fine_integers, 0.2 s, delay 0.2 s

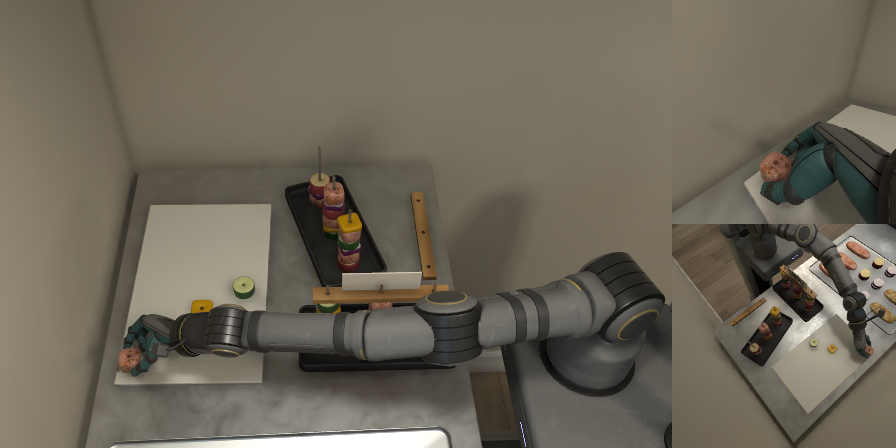R 788 -18 29, 62 29 -73, 42 -91 0, 22, tips 13 15 105, 13 62 105, 6 37 62. Base. Camera 492 614 1055, -3 -66 -75, -100 3 1
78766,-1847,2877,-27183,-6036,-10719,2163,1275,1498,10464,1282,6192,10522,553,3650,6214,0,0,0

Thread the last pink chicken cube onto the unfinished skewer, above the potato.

76048,-6793,7696,-27183,-6040,-10723,452,1369,3028,10140,1474,4790,10211,554,3654,5835,0,18,0
